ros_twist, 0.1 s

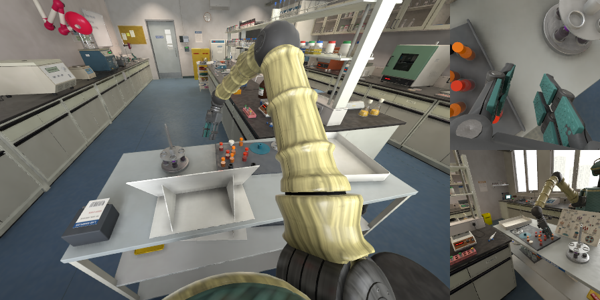R 807 -452 144, -11 42 -90, 96 27 1, 41. Base. Head -37 36. Camera 120 -54 608, 65 -49 -59, -60 -80 0

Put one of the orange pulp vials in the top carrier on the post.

twist: {linear: {x: -0.125, y: -0.183, z: 0.008}, angular: {x: -0.33, y: -0.08, z: 0.08}}
gripper: {position: 0.041}
cmd_vel: {linear: {x: 0.000, y: 0.000}, angular: {z: 0.00}}
head: {pan: 0.00, tilt: 0.00}
